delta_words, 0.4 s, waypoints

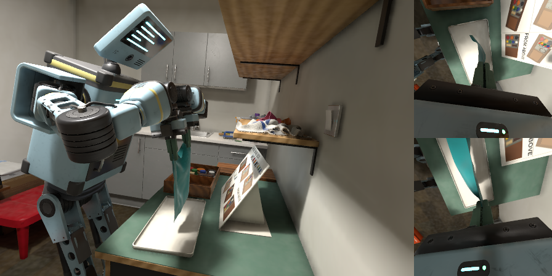R -94 185 736, 22 97 2, 97 -22 -9, 2. L -67 176 923, 19 98 -8, 86 -21 -47, 2. Base. Camera 1259, 1 15 99, 100 -9 0

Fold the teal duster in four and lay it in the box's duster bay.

R left 5 down 2 near 2 tipaway 0 close 2 L left 6 down 4 away 1 cw 1 close 2 B500500500
